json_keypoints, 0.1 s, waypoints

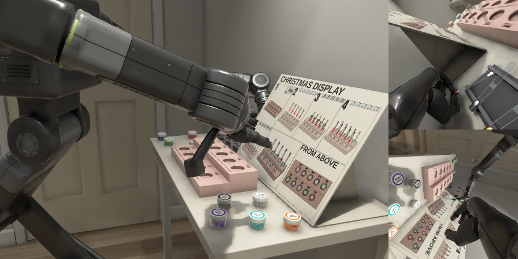R 534 -217 177, 71 50 -50, -58 82 0, 12, tips 15 28 124, 15 66 126, 6 44 74, -10 41 65, -22 39 59. L 598 261 22, 7 -5 -100, -28 96 -7, 0, tips 18 -36 106, 19 -56 108, 6 -45 62, -11 -42 56, -22 -42 51. Base. Camera 488 -840 367, -13 96 -26, 99 13 0
{"right": {"points": [448.7, -277.2, 237.2, 542.6, -230.1, 177.2, 524.4, -204.2, 177.2], "thumb": [14.9, 28.2, 124.3], "index": [15.2, 65.9, 125.5], "middle": [5.8, 43.8, 74.5], "ring": [-9.6, 40.5, 65.5], "little": [-21.6, 39.1, 59.1]}, "left": {"points": [589.5, 267.4, 141.2, 594.8, 270.9, 21.0, 600.4, 251.7, 22.4], "thumb": [17.8, -35.6, 106.3], "index": [19.2, -55.7, 107.8], "middle": [6.5, -44.9, 62.4], "ring": [-10.5, -42.2, 56.1], "little": [-22.1, -41.7, 51.2]}, "base": [0.0, 0.0, 0.000]}

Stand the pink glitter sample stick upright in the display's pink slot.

{"right": {"points": [448.5, -276.3, 237.6, 542.5, -229.4, 177.4, 524.3, -203.6, 177.4], "index": [15.0, 65.6, 125.4], "middle": [5.7, 44.0, 74.7], "ring": [-9.6, 40.5, 65.6], "little": [-21.2, 38.7, 58.2]}, "left": {"points": [562.5, 267.3, 166.1, 585.7, 276.6, 48.2, 591.6, 257.3, 49.6], "thumb": [18.5, -41.5, 103.4], "index": [20.0, -50.0, 105.3], "middle": [6.5, -44.3, 63.2], "ring": [-10.7, -42.4, 55.8], "little": [-21.4, -40.8, 51.8]}, "base": [0.1, -0.2, 0.000]}
